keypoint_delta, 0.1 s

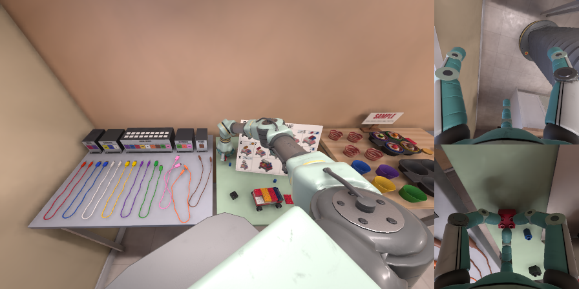R 46 706 588, 0 100 0, 71 0 -70, 23, tips 0 -20 132, 17 11 132, -15 9 131. L -475 296 -81, 0 100 0, 70 0 72, 142, tips 0 82 147, 71 -41 147, -71 -41 147. Base. Head -31 45. Camera 725, 0 71 70, 100 0 0

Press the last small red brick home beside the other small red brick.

R493491492503499497497499504t500502499i498497499m500500500 B500500500
